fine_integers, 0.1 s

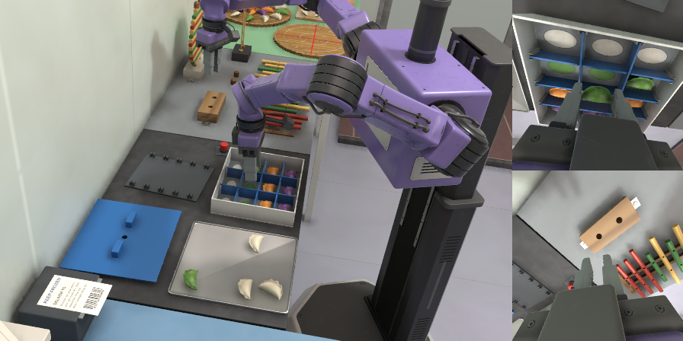R 440 -441 162, 0 0 -100, -77 -64 0, 18. L 395 -57 70, -10 5 -99, -39 -92 -1, 46. Base. Camera 726 1117 926, -23 -79 -57, -97 22 9
44018,-44114,16165,28421,-13352,-6,1813,39488,-5722,7007,-30464,6152,1720,4623,0,0,0

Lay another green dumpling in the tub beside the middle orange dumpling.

44009,-44031,16214,28421,-13351,-4,1813,39401,-6228,6991,-30481,6160,1799,4494,-14,0,3
